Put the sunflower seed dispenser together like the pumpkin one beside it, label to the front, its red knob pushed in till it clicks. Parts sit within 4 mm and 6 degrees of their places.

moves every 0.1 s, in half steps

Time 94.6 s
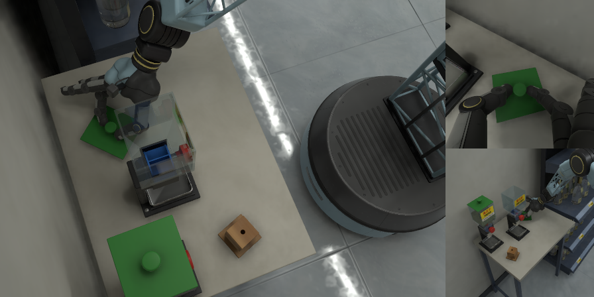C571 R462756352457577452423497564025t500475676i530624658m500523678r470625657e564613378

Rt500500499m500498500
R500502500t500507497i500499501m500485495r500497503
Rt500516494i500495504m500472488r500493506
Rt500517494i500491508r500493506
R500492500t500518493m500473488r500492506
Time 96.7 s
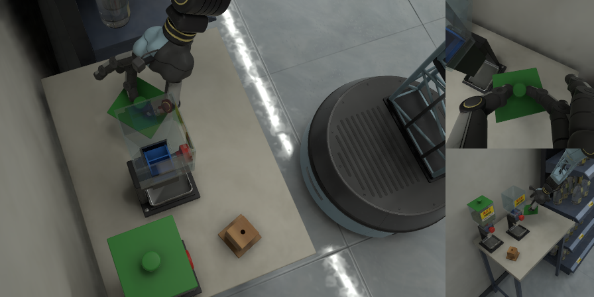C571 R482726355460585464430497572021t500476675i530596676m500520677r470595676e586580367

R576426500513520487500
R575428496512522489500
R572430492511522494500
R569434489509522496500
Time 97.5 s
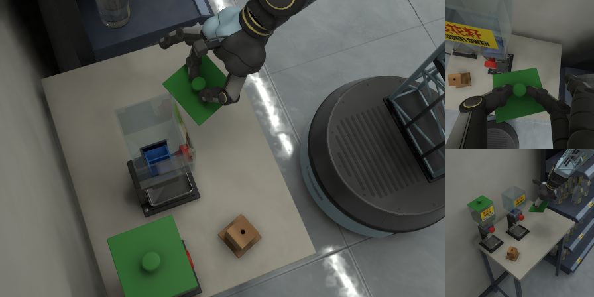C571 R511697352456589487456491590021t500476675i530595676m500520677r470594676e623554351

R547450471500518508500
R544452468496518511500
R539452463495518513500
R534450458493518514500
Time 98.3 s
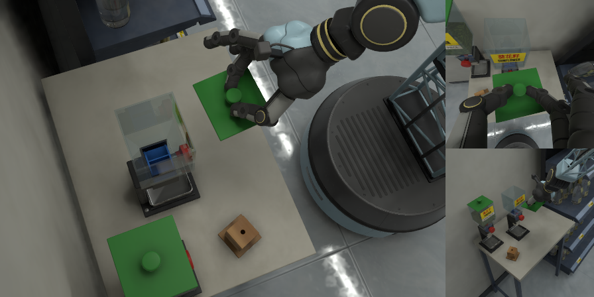C571 R524677335439579493480494598021t500476675i530595676m500520677r470594676e652544348

R498460451492510510500e537504465
R487456450492510508500e534510458
R481458459e526512460
R482466473498502502500
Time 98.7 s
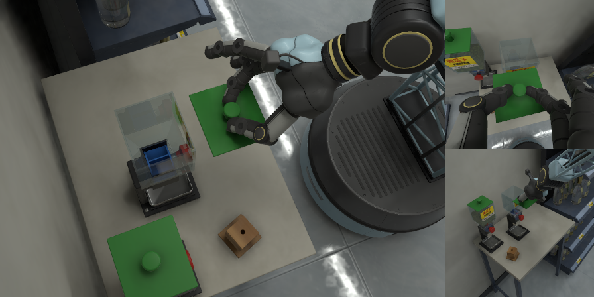C571 R522668325434575493487498599021t500476675i530595676m500520677r470594676e659545339

R487480487
R495494497
hold
hold
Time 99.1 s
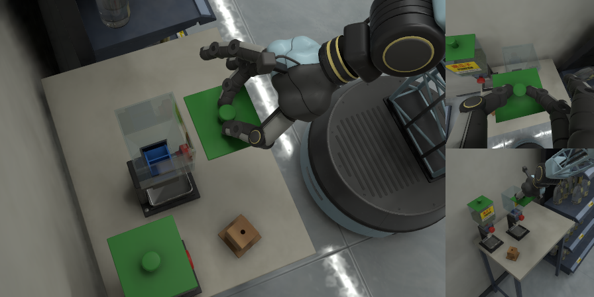C571 R520665323433574493487498599021t500476675i530595676m500520677r470594676e660546337

R481498498
R460498494
R441500492
R433500492500500498500
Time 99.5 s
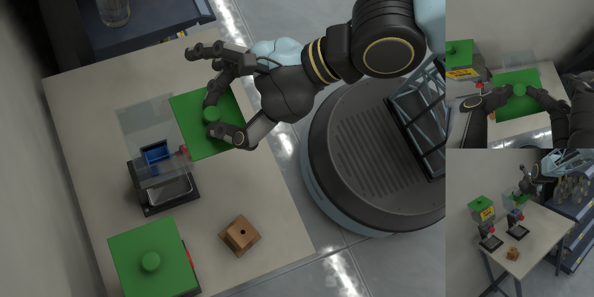C571 R513665322433574493487498599021t500476675i530595676m500520677r470594676e654548334

R429500493
R430500491
R439502493500498500500
R450504495
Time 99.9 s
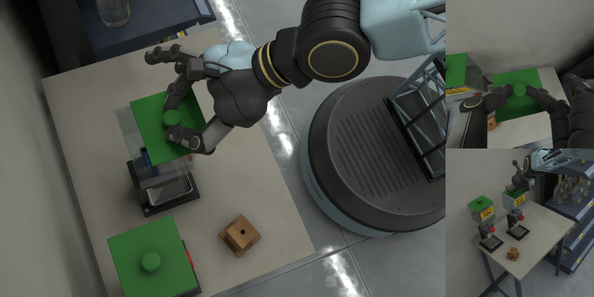C571 R498665320435575493487498599021t500476675i530595676m500520677r470594676e643554329

R464508496500500498500
R477508497
R491510498
R498508500
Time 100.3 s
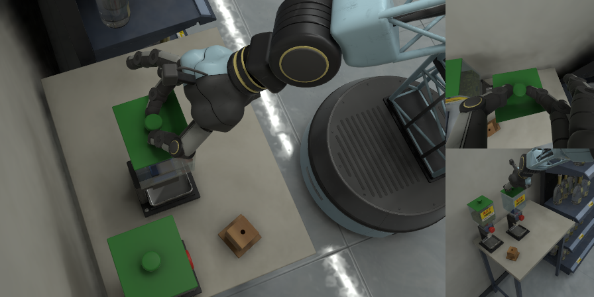C571 R492668319435576493487498599021t500476675i530595676m500520677r470594676e638558327

R500510502
R500510500
R500510500
R502510502
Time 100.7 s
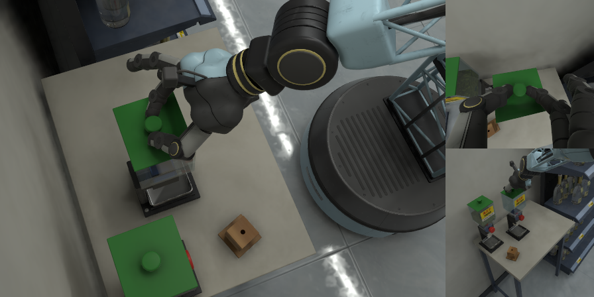C571 R492670320435576493487498599021t500476675i530595676m500520677r470594676e636558327

hold
hold
R500502500
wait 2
Rt500512496m500481493
Rt500501500m500498500
R500500500t500499500m500501500
hold
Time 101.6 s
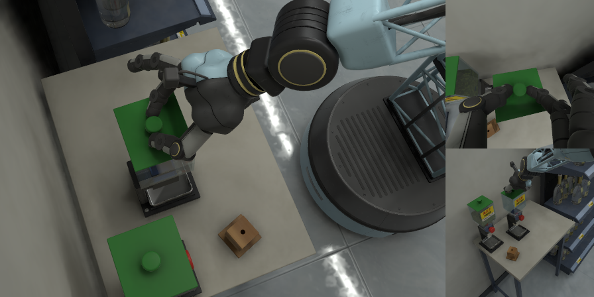C571 R492670320435576493487498599025t500474675i530595676m500523678r470594676e636558328

Rt500499500
Rm500500499
Rt500495500m500503500
Rt500492500i500514492m500508500r500515492
Rt500490500i500517491m500508500r500517491
Rt500491500i500517490m500505500r500517490
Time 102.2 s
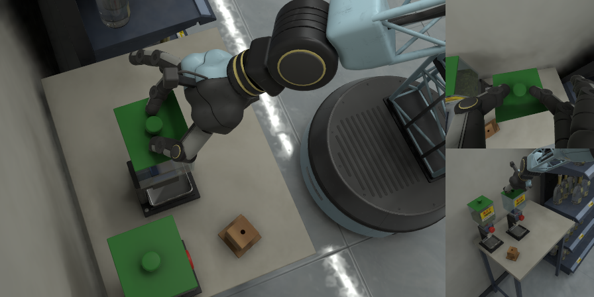C571 R492670320435576493487498599040t500467675i530608669m500530678r470608669e636558328

Rt500493500i500515490r500516489
Ri500513490r500513490
Ri500510492r500509492
Rt500499501r500505496
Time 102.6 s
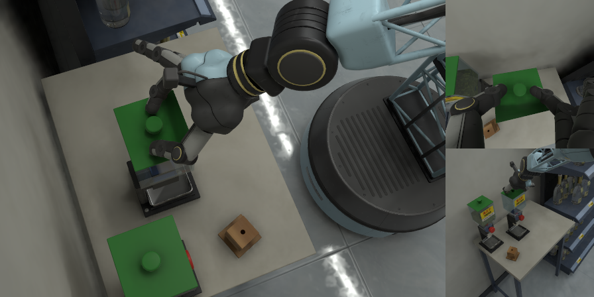C571 R492670320435576493487498599045t500462675i530623659m500531678r470622659e636558328

Rt500501501
hold
Rt500502500i500501499
Rt500503500
hold
Rt500503500
Rt500503500
Rt500503500
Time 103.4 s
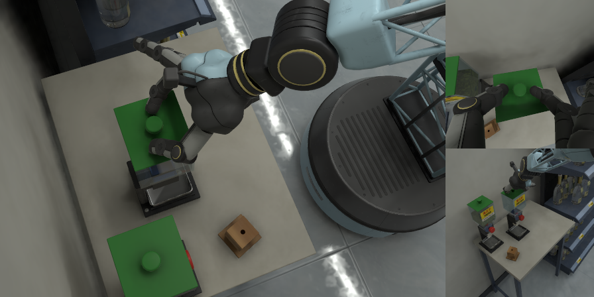C571 R492670320435576493487499599042t500466676i530625657m500531678r470624657e636558328

hold
Rt500502500
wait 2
R509484502
R519464504t500498500m500502500
R537448508t500493500m500506500
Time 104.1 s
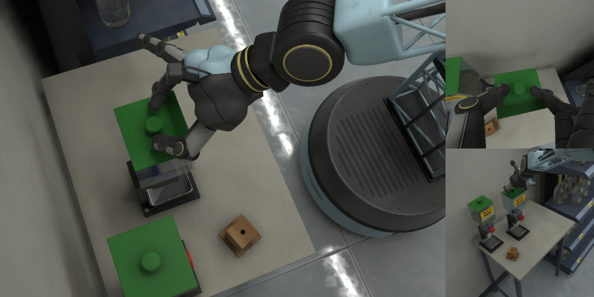C571 R494667320435576493487499599041t500467676i530625657m500531678r470624657e640556328

R552444513t500490500m500509500
R567452518t500488500m500511500
R577464524t500488500m500511500
R577478526t500490500m500509500
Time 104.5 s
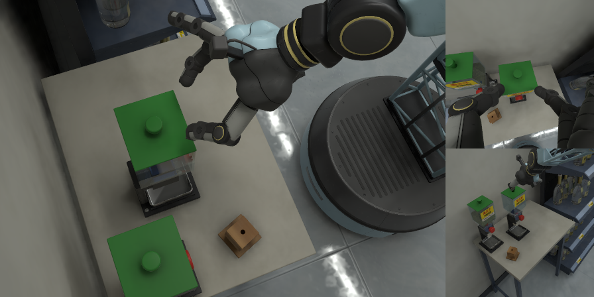C571 R508656324435576492487499599064t500455676i530625657m500542678r470624657e655548334

R573488525t500494500
R562496521
R547498516
R524500509
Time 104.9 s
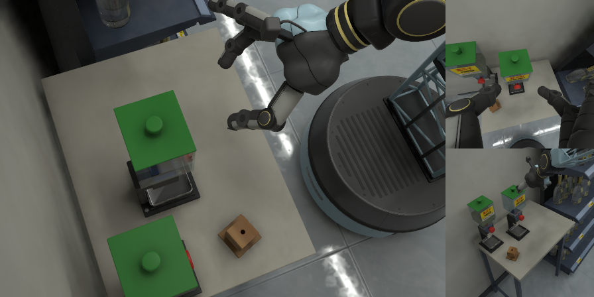C571 R522655329435575492487499599074t500450676i530625657m500548678r470624657e666543341

hold
hold
hold
hold
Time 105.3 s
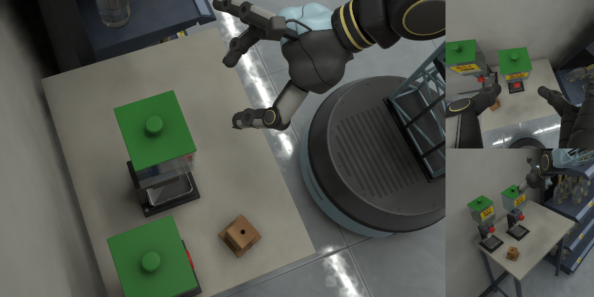C571 R523655329435576493487498599074t500450676i530625657m500548678r470624657e667543341

hold
hold
hold
hold
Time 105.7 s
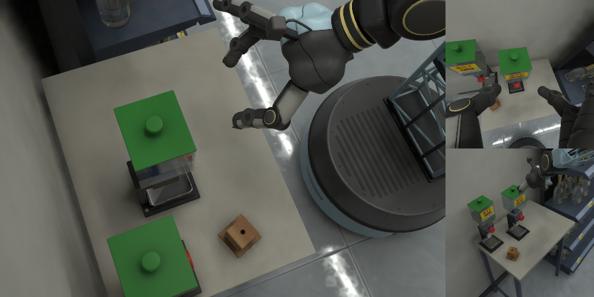C571 R523655329435576493487498599074t500450676i530625657m500548678r470624657e667543341

hold
hold
hold
hold
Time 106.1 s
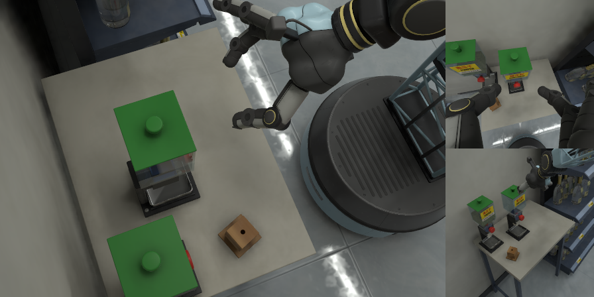C571 R523655329435576493487498599074t500450676i530625657m500548678r470624657e667543341

done
